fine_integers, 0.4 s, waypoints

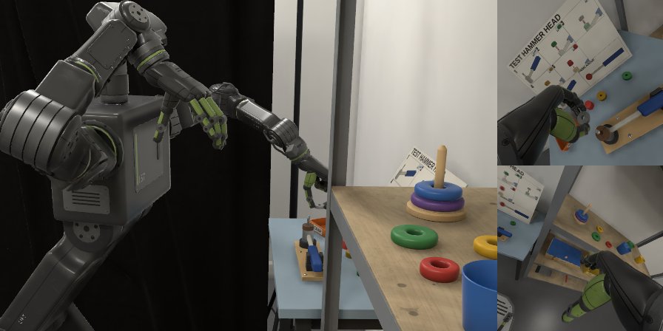R 268 -220 424, 0 0 -100, 100 -1 0, 96, tips 15 -12 123, 21 106 124, 4 106 125, -13 107 122, -28 104 102. L 455 346 135, 0 0 -100, -98 -19 0, 21, tips 15 -27 124, 24 -64 125, 7 -63 126, -10 -41 58, -21 -41 52. Base. Camera 591 -1173 636, -21 94 -25, 98 22 1
26837,-22025,42436,-22328,-22082,-19,9600,1496,-1206,12306,2111,10567,12423,395,10634,12532,-1254,10671,12162,-2815,10438,10222,45451,34635,13533,24221,-20004,4,2145,1511,-2700,12440,2371,-6394,12526,657,-6295,12554,-980,-4081,5759,-2147,-4108,5208,0,0,0

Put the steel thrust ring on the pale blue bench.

27004,-22021,42382,-22326,-22076,-10,9600,1492,-1200,12307,2113,10562,12425,393,10631,12533,-1256,10666,12164,-2816,10434,10224,52825,37380,10599,24226,-20019,16,591,1614,-3901,12142,2271,-5793,12326,559,-5793,12260,-1072,-4337,5558,-2115,-4180,5152,-5,15,3
